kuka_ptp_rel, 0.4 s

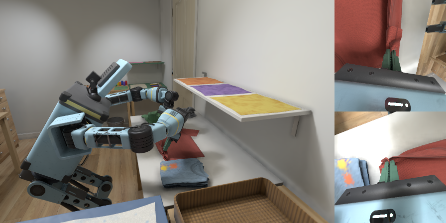R joints 132 36 -94 83 -65 106 -127, 517 -215 58, -42 4 -91, 6 100 1, 3. L joints 134 10 -91 62 112 -106 -54, 559 58 87, -32 2 -95, -89 33 31, 3. Torso joints 274. Base. Camera 317 -1131 598, 21 92 -33, 97 -23 -1

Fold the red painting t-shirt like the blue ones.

R: PTP_REL {A1 0.27, A2 -5.61, A3 -7.24, A4 -12.04, A5 6.81, A6 2.71, A7 -7.36}
R: GRIP(0.0)
L: PTP_REL {A1 -3.36, A2 -6.33, A3 -1.87, A4 -15.33, A5 -0.91, A6 -2.32, A7 -9.17}
L: GRIP(0.0)
